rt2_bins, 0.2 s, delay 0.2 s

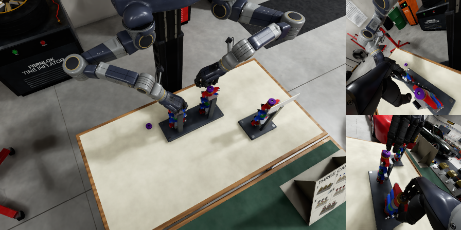R 329 -171 213, -13 12 -98, 70 71 0, 18, tips 17 23 107, 17 69 108, 6 43 68, -10 41 60, -22 40 55. L 326 -8 297, 0 1 -100, 39 92 1, 49, tips 14 -15 124, 24 -79 125, 6 -78 125, -10 -40 66, -21 -39 60. Base. Camera 819 -413 1094, -45 21 -87, 45 89 -2

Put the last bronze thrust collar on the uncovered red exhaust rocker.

0 129 127 139 128 128 128 190 128 125 128 128 131 128 128 128 128 128 128 128 128 128 128 120 116 120 128 128 136 127 128 128 128 128 128 128 128 128 128 128 128 128 128 128 128 128 128 128
